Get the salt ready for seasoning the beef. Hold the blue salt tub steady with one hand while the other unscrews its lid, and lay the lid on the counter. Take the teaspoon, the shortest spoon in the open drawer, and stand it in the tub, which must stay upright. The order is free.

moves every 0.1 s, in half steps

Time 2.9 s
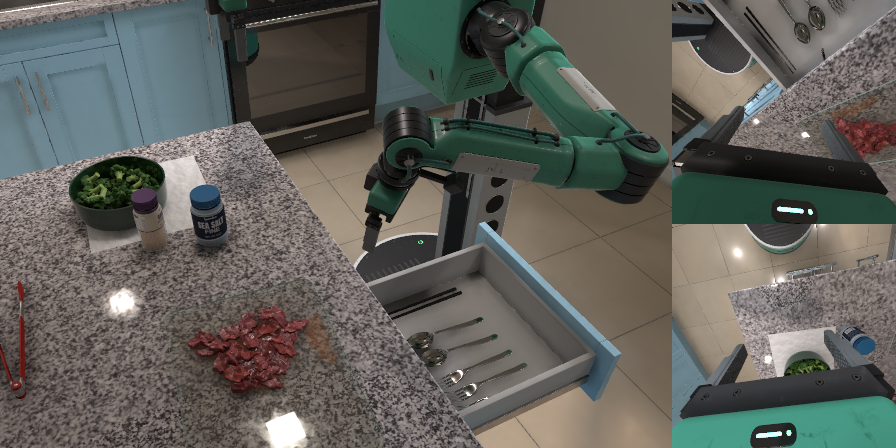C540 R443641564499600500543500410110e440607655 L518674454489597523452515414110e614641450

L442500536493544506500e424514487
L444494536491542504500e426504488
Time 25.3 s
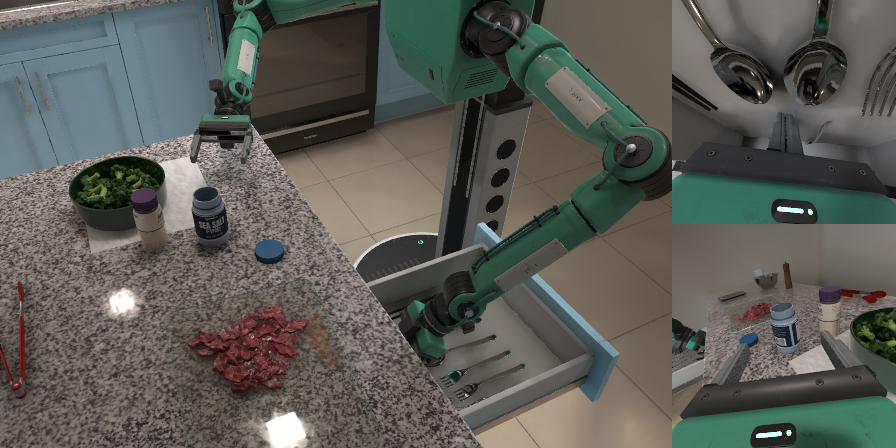C540 R434687525496514401400500504100e443662671 L523747433437577489517500401012e624641453

L522474496499494506500
L530468486498492509509
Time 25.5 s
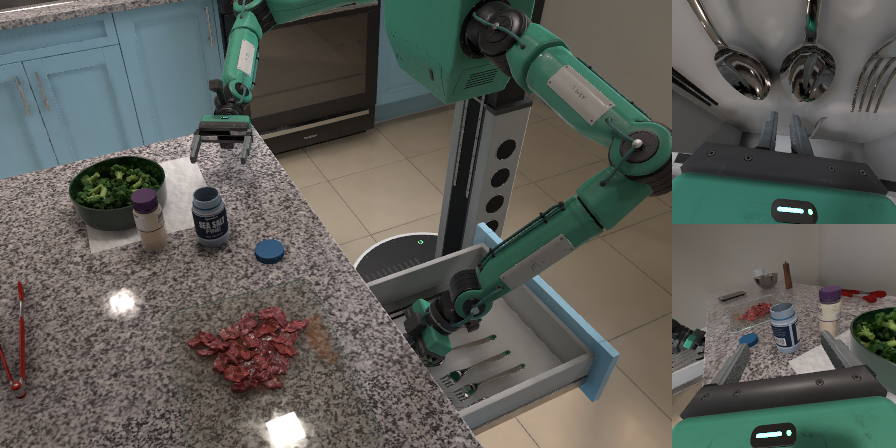C540 R434687525496514401400500504100e443662671 L526744432435575488519500402027e626639454

L534470469496492511500
L530478457497492513504
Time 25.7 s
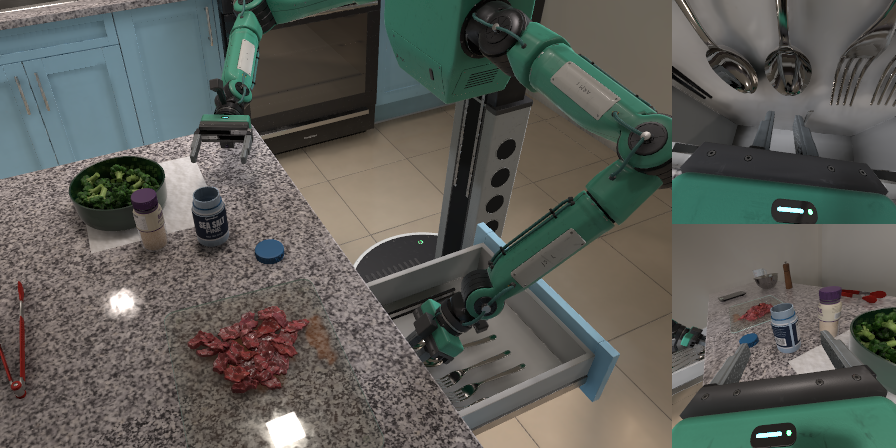C540 R434687525496514401400500504100e443662671 L529741428433573485522500402031e629636455

L523488451496492511500
L515498452498492509500
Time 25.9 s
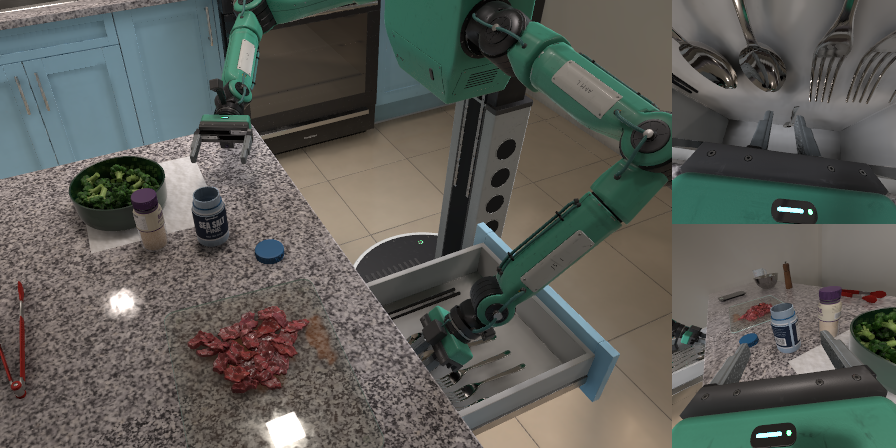C540 R434687525496514401400500504100e443662671 L531741423431570482525500403031e630635455

L499508464
L483516479498498502500
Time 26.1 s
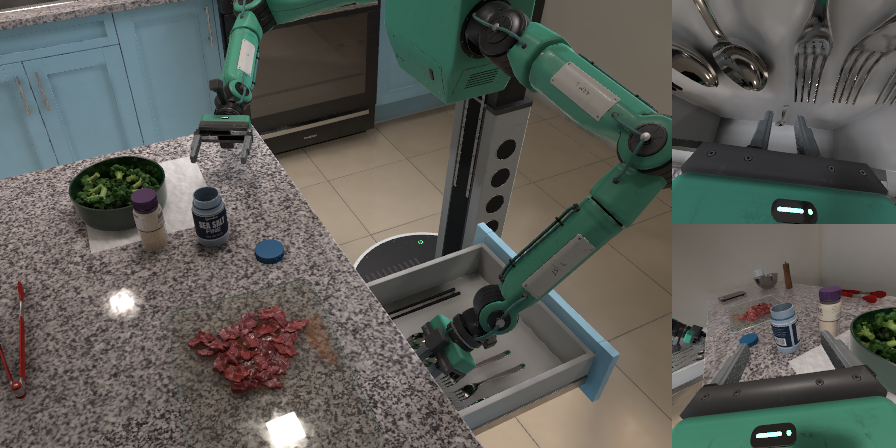C540 R434687525496514401400500504100e443662671 L531742419430569481526500404031e629636455

L476520491
L478520494
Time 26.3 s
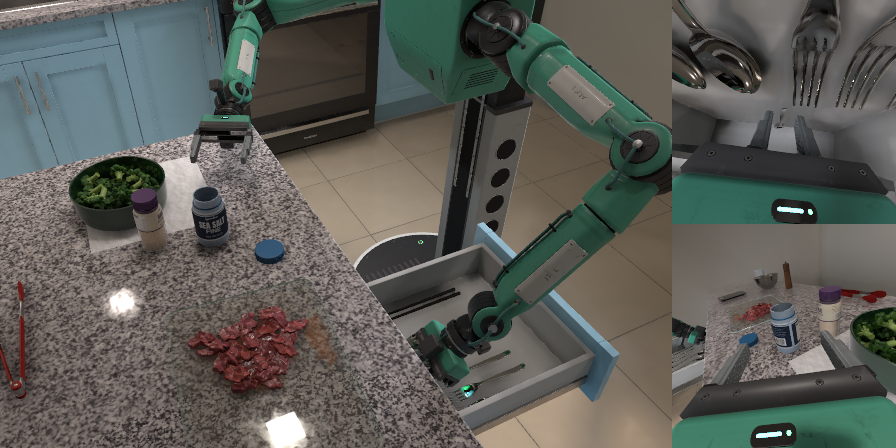C540 R434687525496514401400500504100e443662671 L528745418430568481526500404031e627639454

L483516497
L487512498
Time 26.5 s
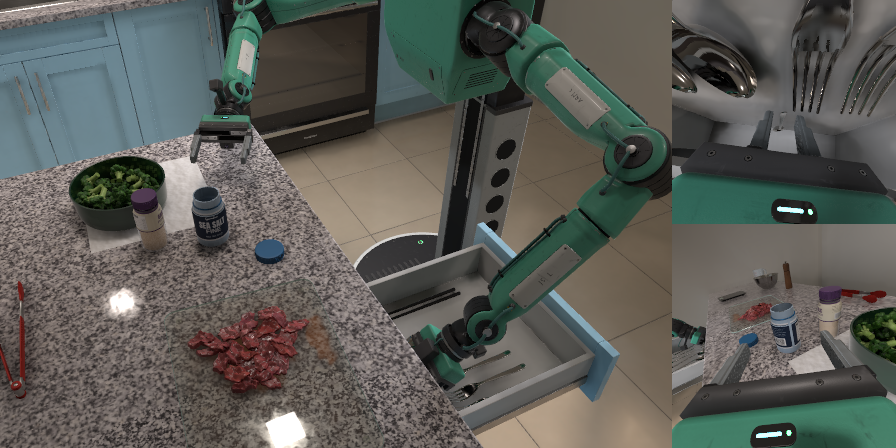C540 R434687525496514401400500504100e443662671 L526746417430568481526500404031e625641453

L492508502
L496504503
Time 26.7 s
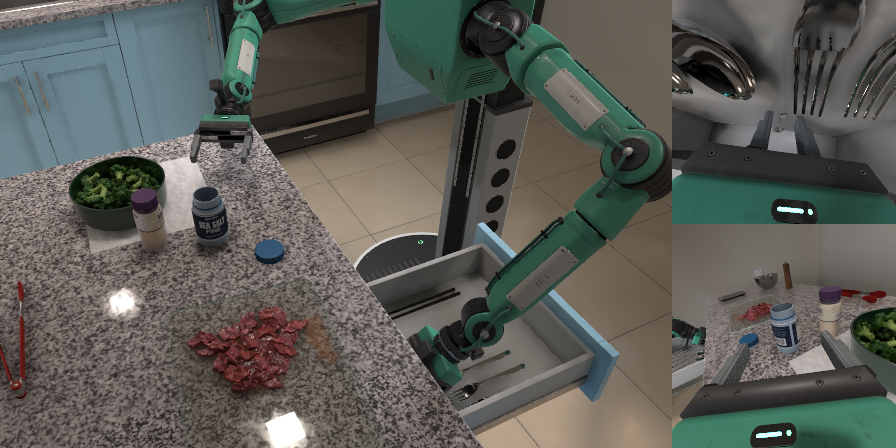C540 R434687525496514401400500504100e443662671 L526747417430568481526500404031e624642453

hold
hold
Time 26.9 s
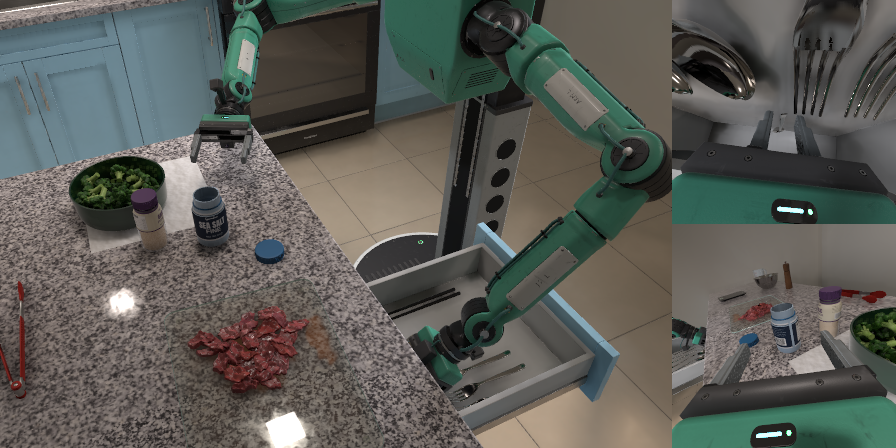C540 R434687525496514401400500504100e443662671 L526747417430568481527500404031e623642453

L498502502500500500496
hold
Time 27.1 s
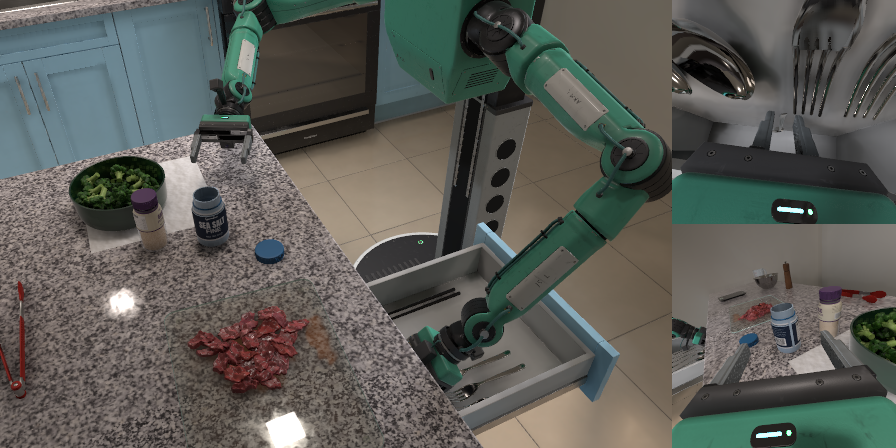C540 R434687525496514401400500504100e443662671 L526747417430568481527500404027e623642453

hold
hold
L501500504500500500493
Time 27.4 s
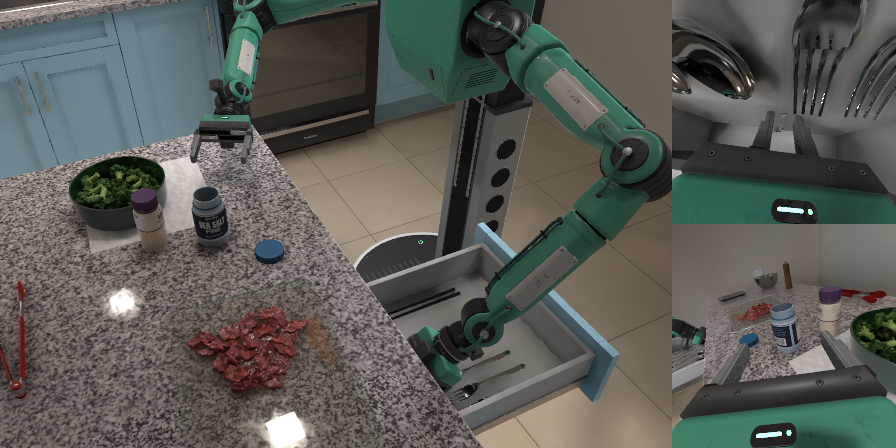C540 R434687525496514401400500504100e443662671 L525747417430568481527500404027e623642453

hold
L501502504500500500493
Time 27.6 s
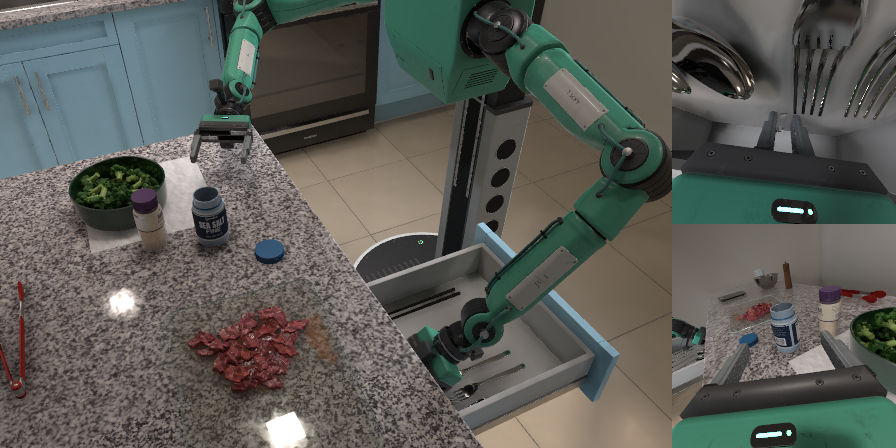C540 R434687525496514401400500504100e443662671 L525747417430568481527500404020e623642453

hold
L499502506500500500495
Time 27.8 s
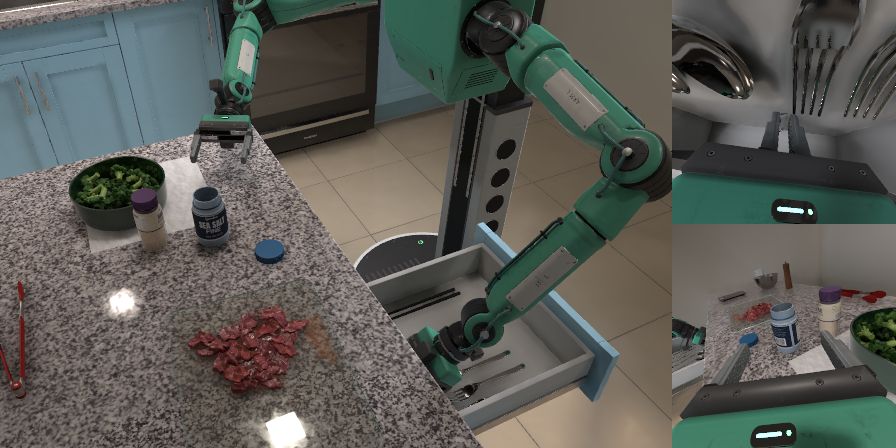C540 R434687525496514401400500504100e443662671 L525747417429568480527500404013e623642453

hold
L501500506500500500497
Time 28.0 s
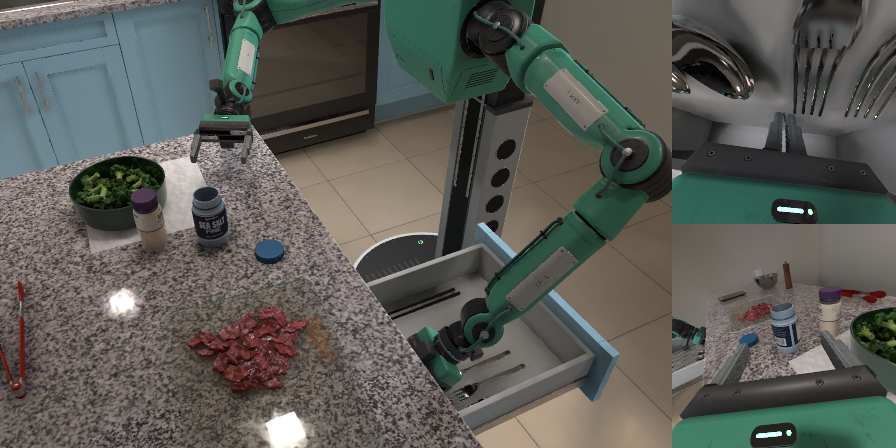C540 R434687525496514401400500504100e443662671 L525747417429568480527500404006e623642453

hold
hold
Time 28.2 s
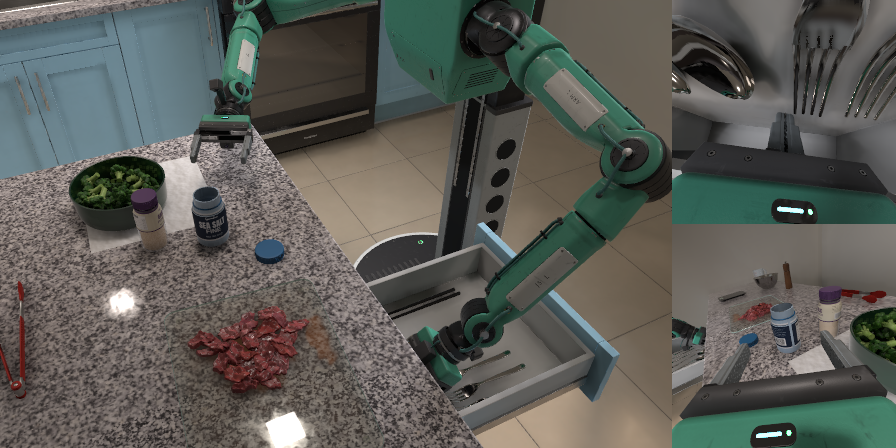C540 R434687525496514401400500504100e443662671 L525747417429568480527500404002e623642453

hold
L501502506500500500497
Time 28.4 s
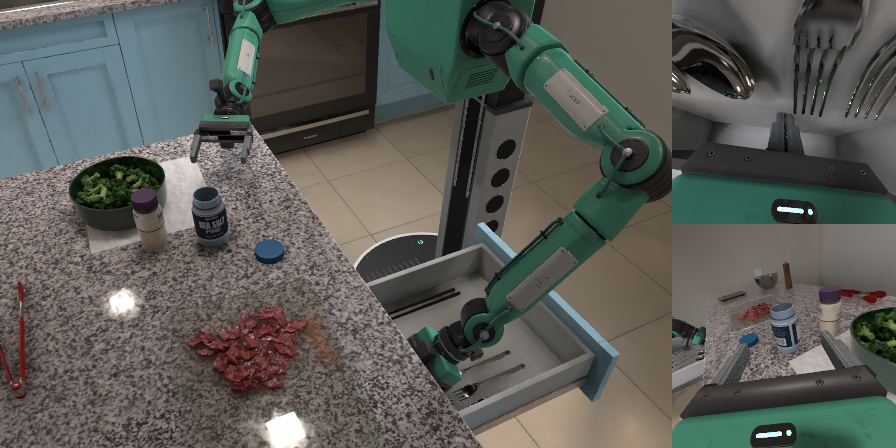C540 R434687525496514401400500504100e443662671 L525747417429568480527500404002e623642453

hold
Le500512502
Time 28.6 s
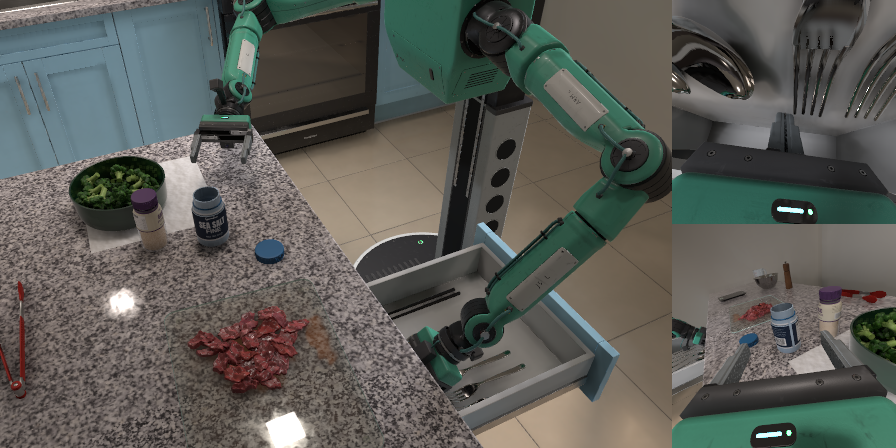C540 R434687525496514401400500504100e443662671 L525747417429568480527500404002e623643453

L501502506500500498504
Le500510502
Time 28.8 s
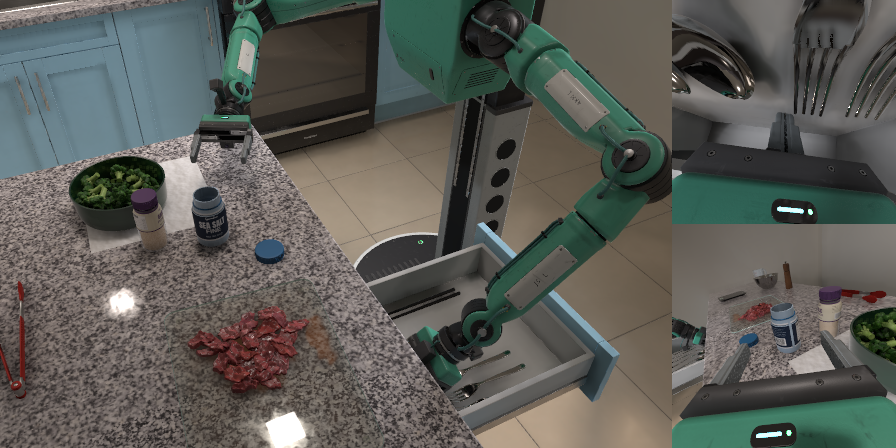C540 R434687525496514401400500504100e443662671 L525747417430568480527500404002e624643453

hold
Le503514504
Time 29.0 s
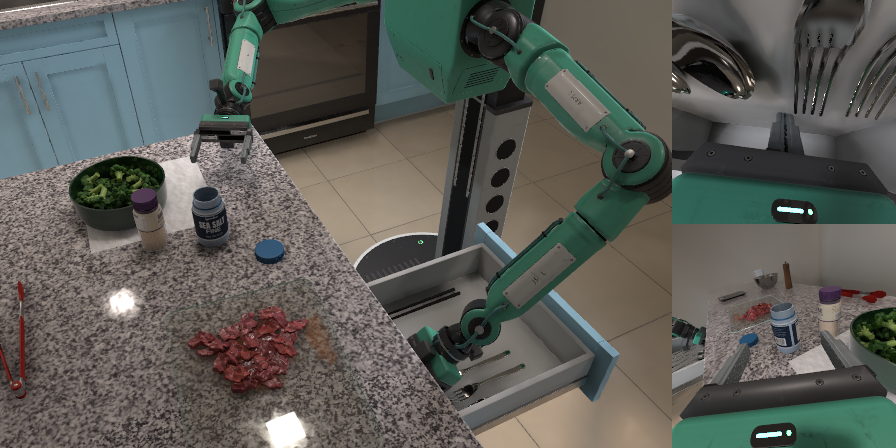C540 R434687525496514401400500504100e443662671 L525747417430568480527500404002e624644454

hold
hold
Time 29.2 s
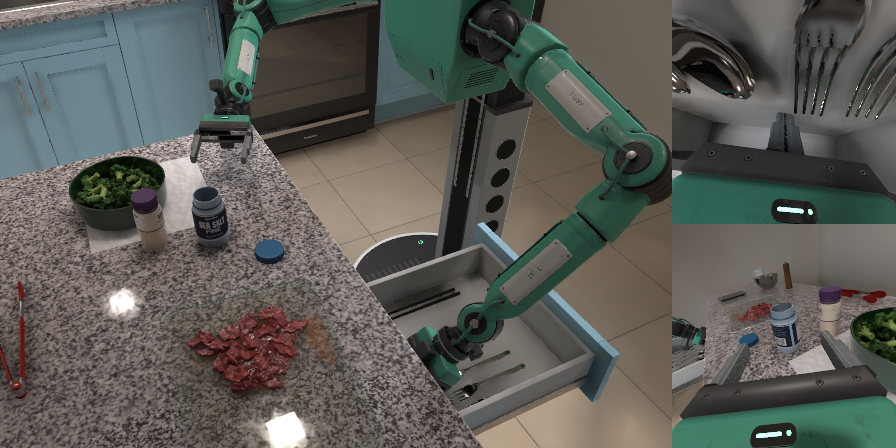C540 R434687525496514401400500504100e443662671 L525747417430568480527500404002e625645454

hold
Le500512502
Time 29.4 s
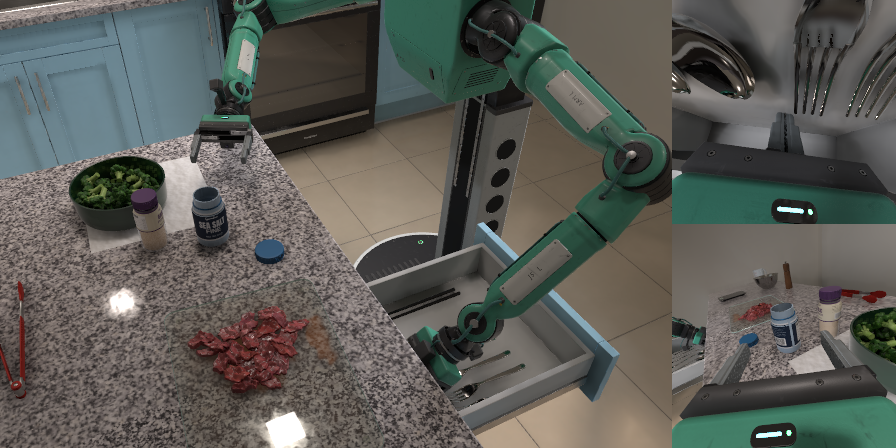C540 R434687525496514401400500504100e443662671 L525747417430568480527500404002e625645454

L503500504
L507496505
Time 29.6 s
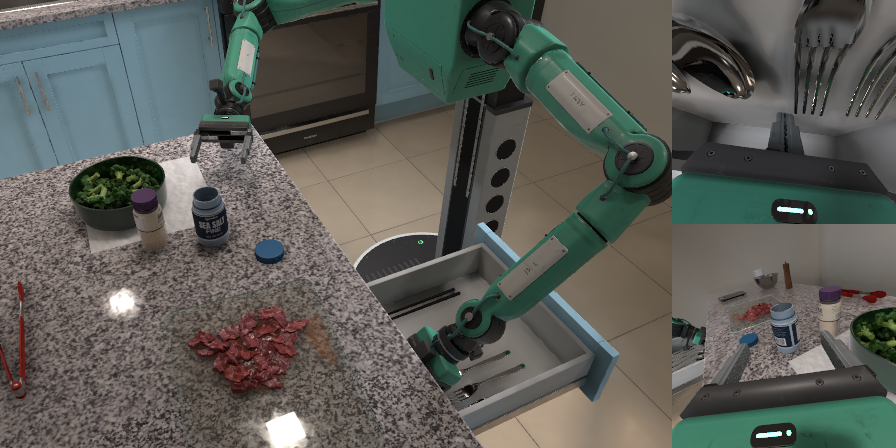C540 R434687525496514401400500504100e443662671 L525747417430568480527500404002e626645454

L514490507
L527480511501500496500
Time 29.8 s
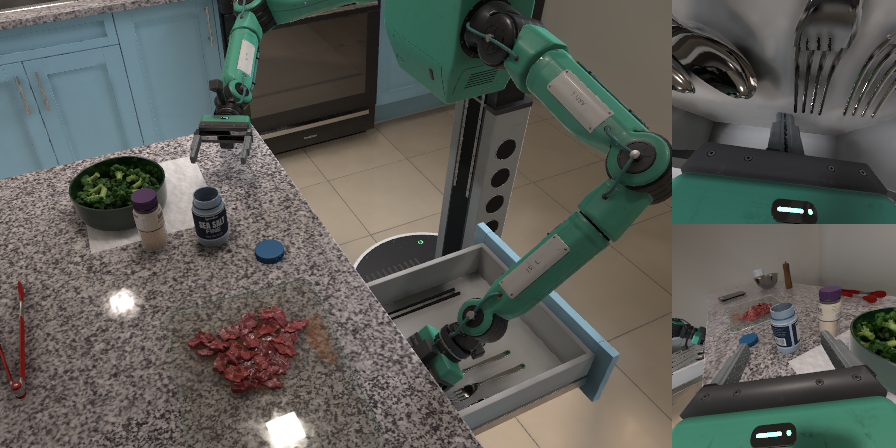C540 R434687524496514401400500504100e443662671 L527746418430569481527500404002e627644455

L537470513503502493500
L539464512502504491500
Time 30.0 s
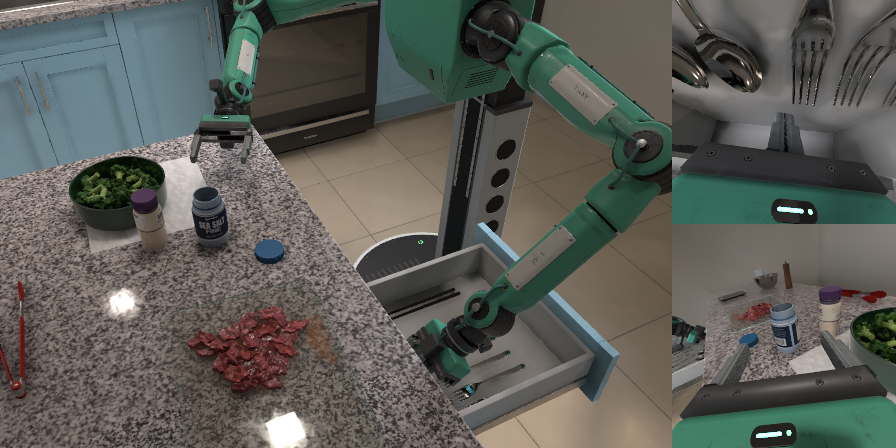C540 R434687525496514401400500504100e443662671 L531743418432571482526500403002e628639454

L539474512502504491500
L537480511502502489500
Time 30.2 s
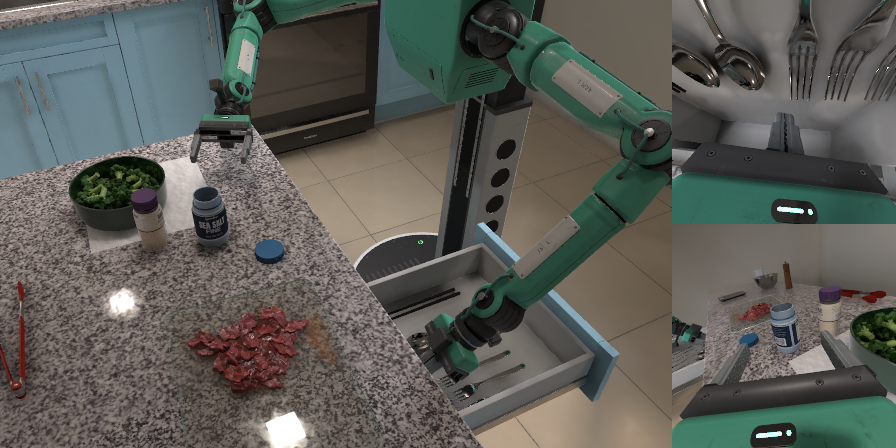C540 R434687525496514401400500504100e443662671 L534741419433573483525500403002e630635455

Re502508498 L535484509504502489500e518480509
L533480510504502489500e520482508
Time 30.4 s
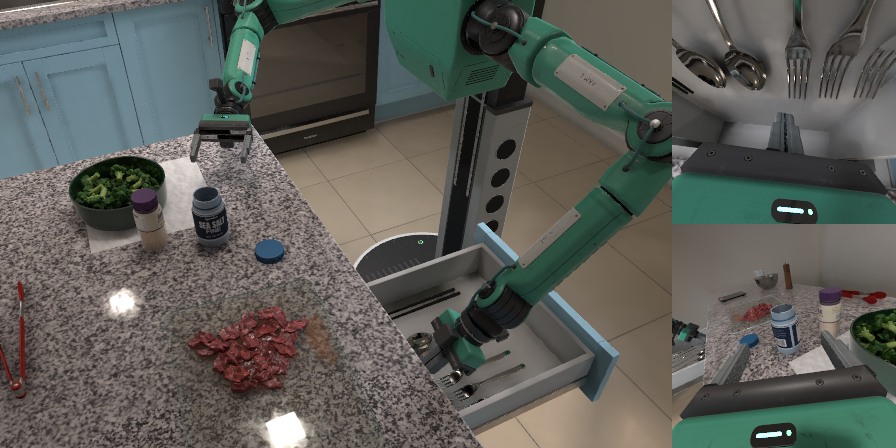C540 R435687525496514401400500504100e444663671 L538739420436575485524501403002e631631456

Re493498495 L550476514503504485500e534476516
L567456517502506481500e541452522
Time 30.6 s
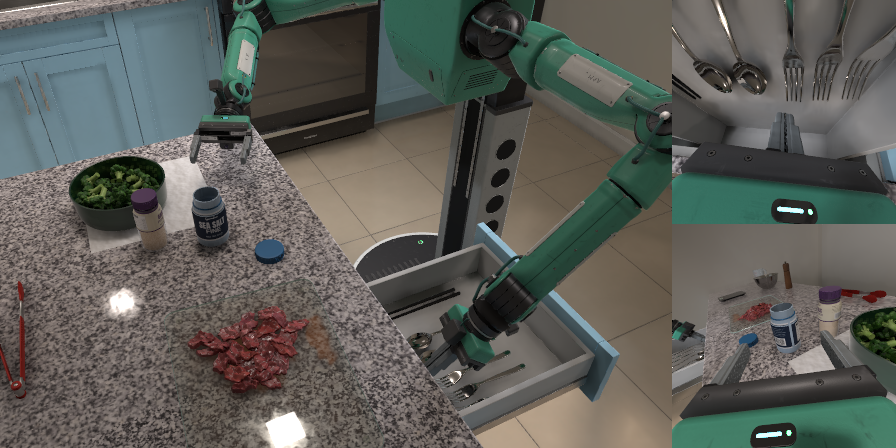C540 R434687524496514401400500504100e443662671 L543736421440579486522500403002e635629457

L580450525505508476500
L587450527507510472500
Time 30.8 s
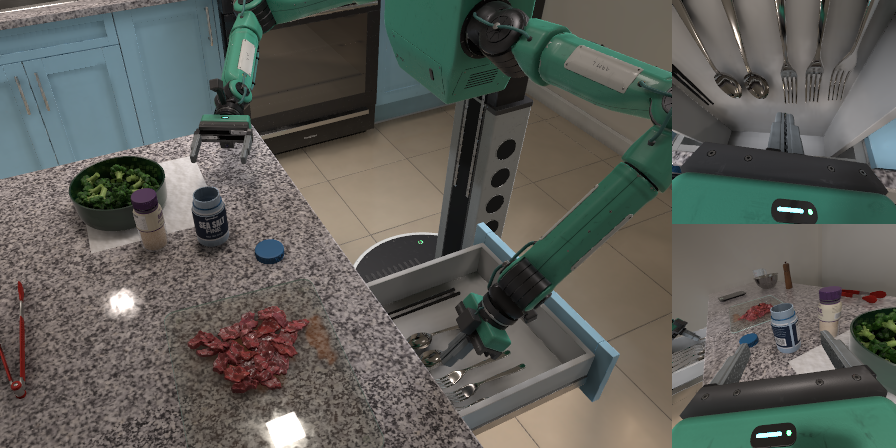C540 R434687525496514401400500504100e443662671 L552731424447584489520500402002e640622460

L583446526504514471500
L574440524504518471500
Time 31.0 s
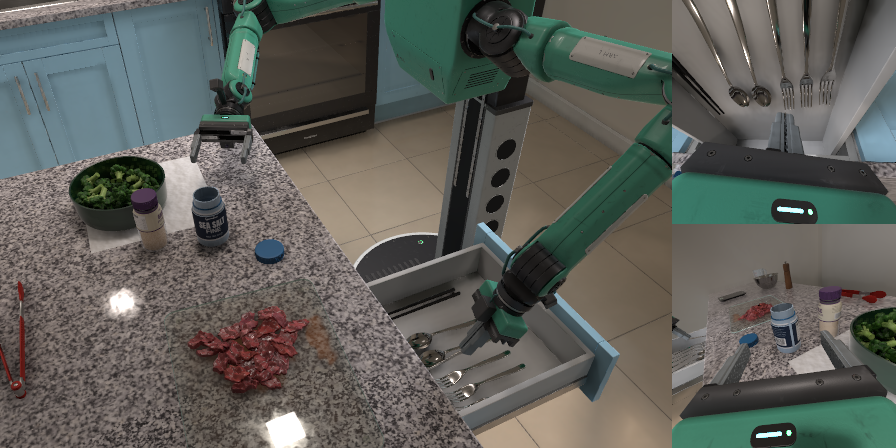C540 R434687525496514401400500504100e443662671 L561726426456590493514499401002e644616463

L552430514503528473500
L526418505503536473500
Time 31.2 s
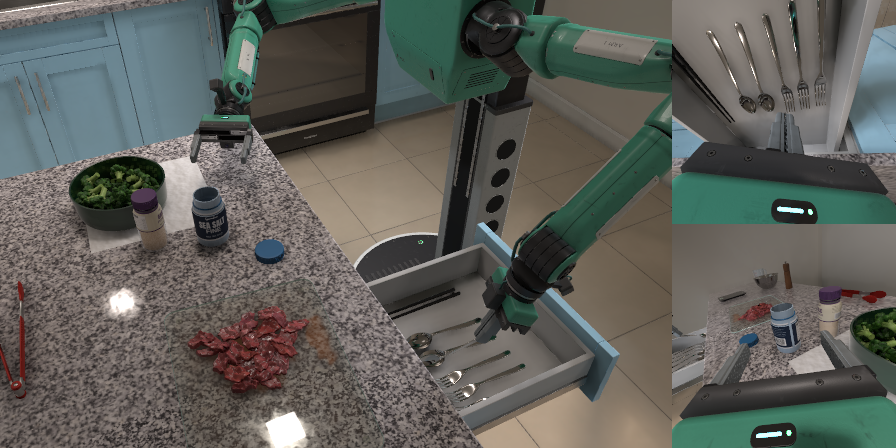C540 R434687525496514401400500504100e443662671 L565718427464593498504499400002e647610467

L499408496501544473500
L483402489499550474500e494510493
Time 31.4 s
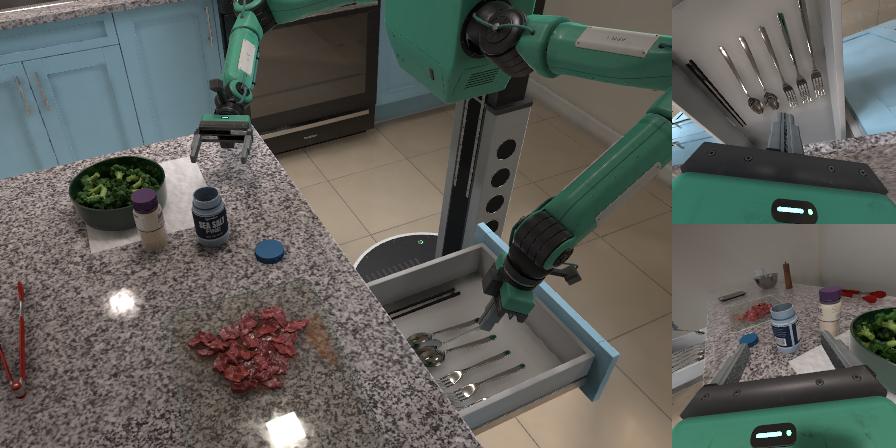C540 R434687525496514401400500504100e443662671 L565709427474597503487500401002e647608467

L474400485495554475500e487524484
L471400486493556475500
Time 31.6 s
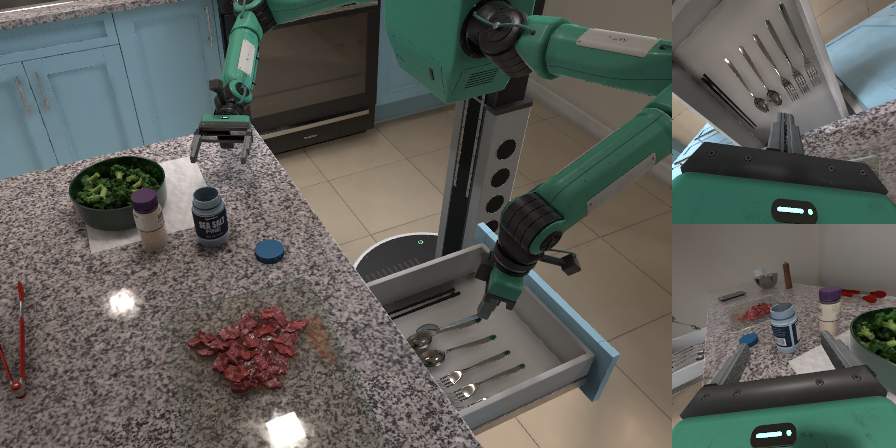C540 R434687525496514401400500504100e443662671 L562699425484599505468500405002e647610466

L457410499489556476500
L439422510487556478500
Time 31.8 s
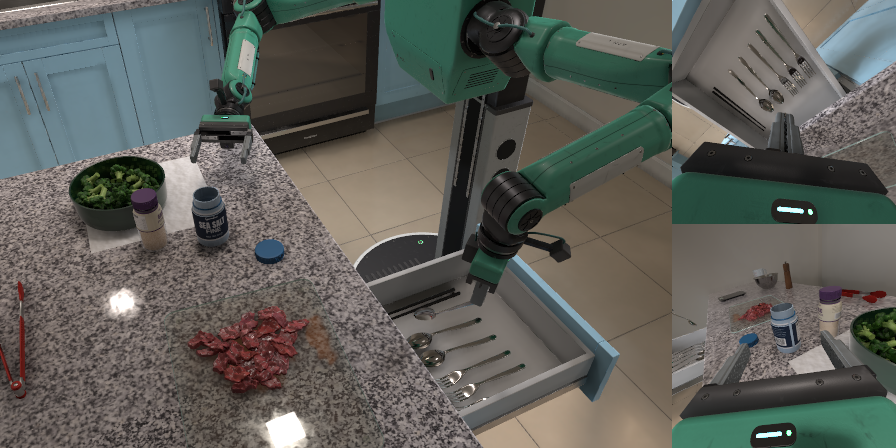C540 R434687525496514401400500504100e443662671 L557690425493600503450500414002e644613464

L419434525486556480500
L407444533486556482500
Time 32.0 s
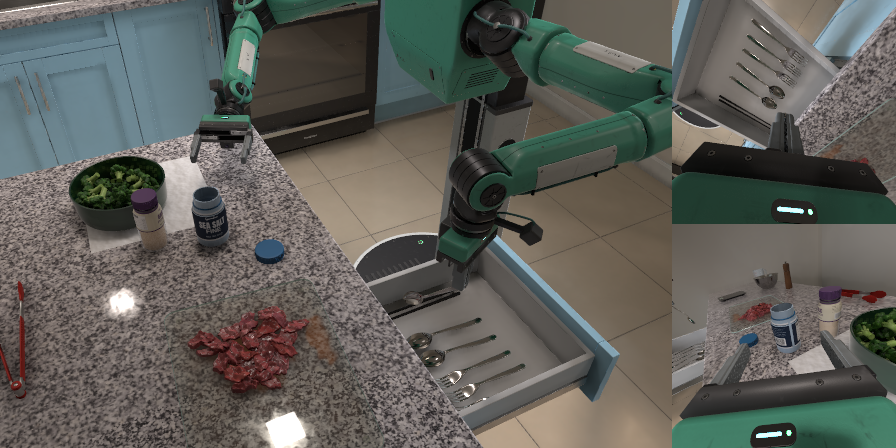C540 R434687525496514401400500504100e443662671 L549683427501600499433500425002e638620459

L399450537482558483500
L395450538481558486500
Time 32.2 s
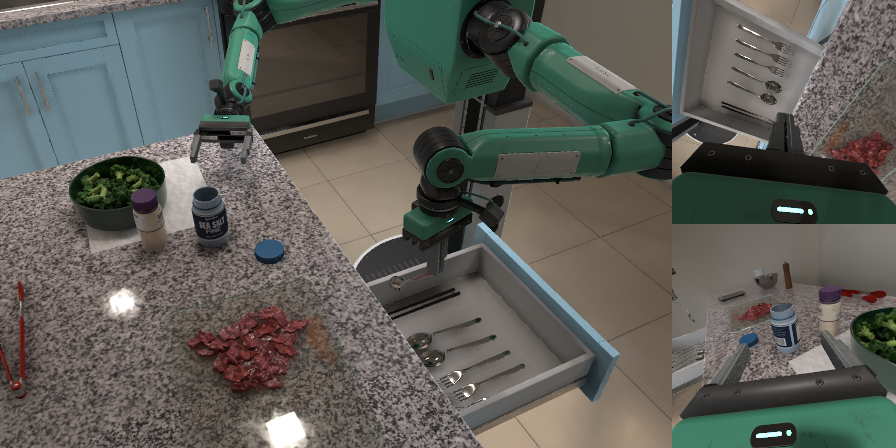C540 R434687524496514401400500504100e443662671 L538678430506599492419500441002e628631454

L393448538479558488500
L392446540478558490500e368566474
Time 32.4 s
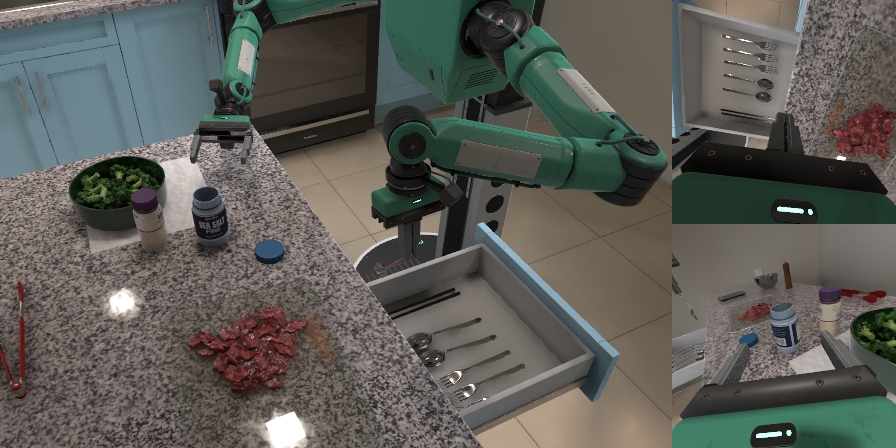C540 R434687524496514401400500504100e443662671 L527673434507598483409500459002e616641451

L392446540476558493500e378520480
L391444538476558495500e395486485
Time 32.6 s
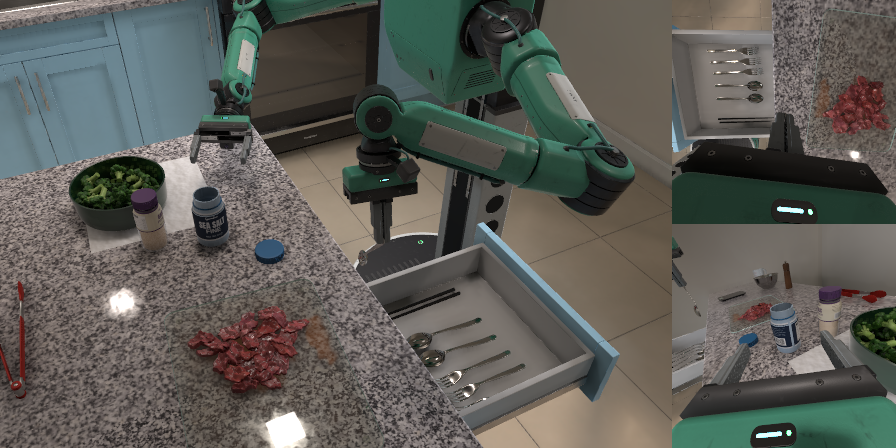C540 R434687525496514401400500504100e443662671 L516667438506596473402500479002e604644449

L391446538477558497500e408466488
L391448538475558499500e413462493
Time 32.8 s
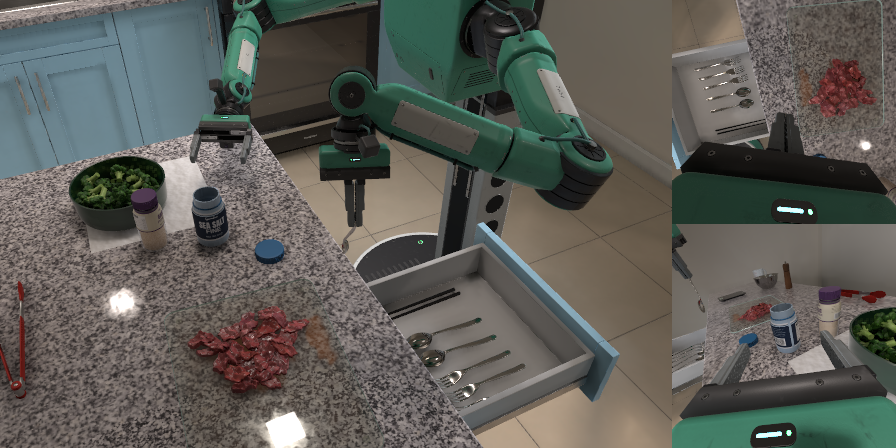C540 R434687525496514401400500504100e443662671 L504662442501594465400500500002e594641447

L393452544476560503500e422462497
L396458552478558504500
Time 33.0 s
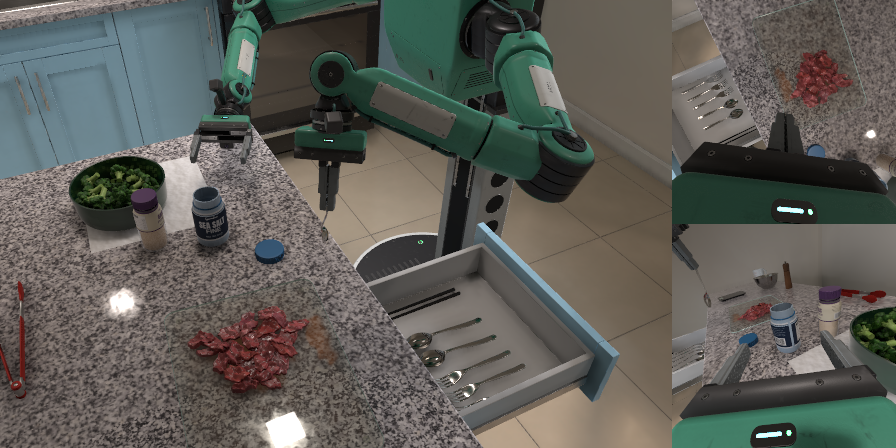C540 R434688525496514401400500504100e443662671 L493657446492590458402501521002e585637447

L404468558479558508500
L407476566480558510500
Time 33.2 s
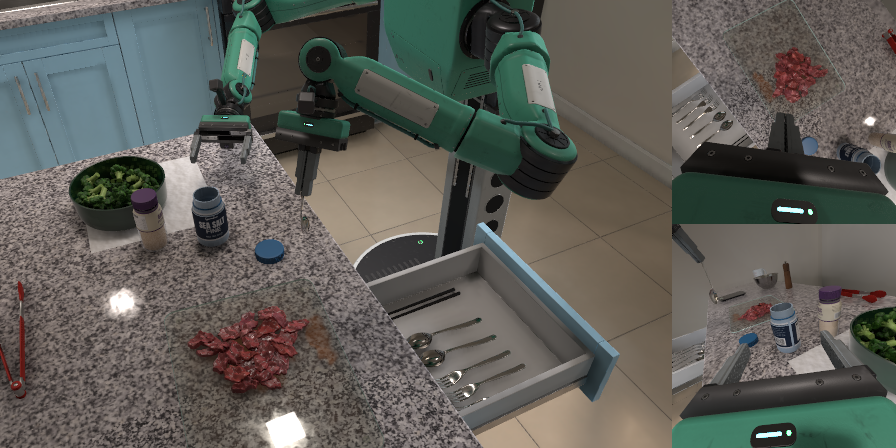C540 R434687525496514401400500504100e442661671 L483654452480587454409500541002e579636448

L408480570482556512500
L409482574484556511500
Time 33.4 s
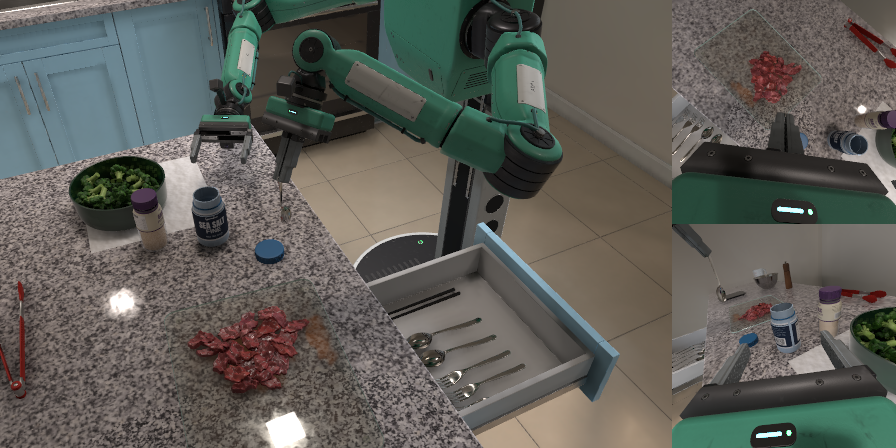C540 R434687525496514401400500504100e442661671 L473653459467583454419500558002e573636449

L409482574484556513500
L411480575487556515500
